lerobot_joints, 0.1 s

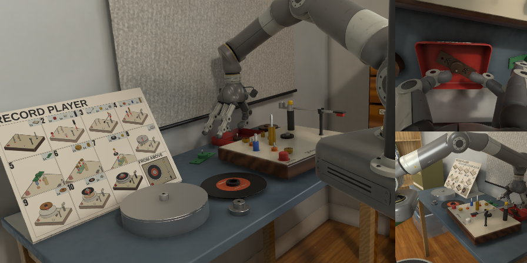R joints 4 57 21 61 -40 78 -122, 762 85 52, -2 3 -100, -42 90 3, 36, tips 0 -31 158, 30 118 163, 0 28 160, -30 125 157. Torso joints 630. Base. Camera -485 604 390, 93 -28 -24, -31 -95 -9
{"j1.pos": 4.4, "j2.pos": 56.9, "j3.pos": 21.3, "j4.pos": 60.6, "j5.pos": -39.8, "j6.pos": 78.5, "j7.pos": -122.2, "grip.pos": 24, "thumb_x.pos": 0.0, "thumb_y.pos": -31.2, "thumb_z.pos": 157.9, "index_x.pos": 30.3, "index_y.pos": 118.0, "index_z.pos": 162.9, "middle_x.pos": 0.0, "middle_y.pos": 28.0, "middle_z.pos": 160.1, "ring_x.pos": -30.3, "ring_y.pos": 124.7, "ring_z.pos": 157.0, "t1.pos": 630.4, "forward.pos": 0.0, "left.pos": 0.0, "turn_left.pos": 0.0}

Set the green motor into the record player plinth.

{"j1.pos": 4.5, "j2.pos": 54.8, "j3.pos": 23.9, "j4.pos": 63.0, "j5.pos": -41.8, "j6.pos": 79.1, "j7.pos": -124.9, "grip.pos": 25, "thumb_x.pos": 0.0, "thumb_y.pos": -32.2, "thumb_z.pos": 157.9, "index_x.pos": 30.3, "index_y.pos": 123.1, "index_z.pos": 158.3, "middle_x.pos": 0.0, "middle_y.pos": 29.9, "middle_z.pos": 160.1, "ring_x.pos": -30.3, "ring_y.pos": 124.8, "ring_z.pos": 157.0, "t1.pos": 629.8, "forward.pos": 0.2, "left.pos": 0.0, "turn_left.pos": 0.0}
